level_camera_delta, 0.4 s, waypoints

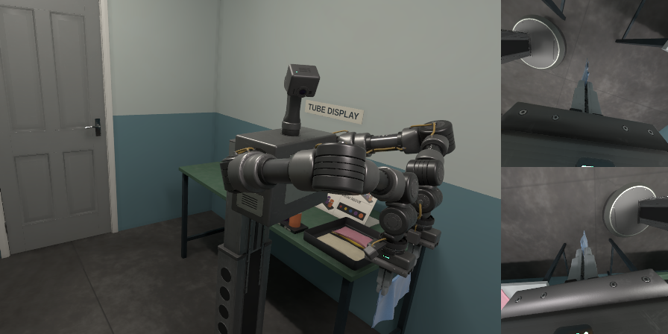R 393 555 779, 0 100 0, -71 0 70, 2. L 538 555 928, 0 100 0, 71 0 -71, 3. Base. Camera 1636, 2 30 95, 100 -7 0

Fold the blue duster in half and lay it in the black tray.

R501500501500499500498 L501500501500500500502 B500500626
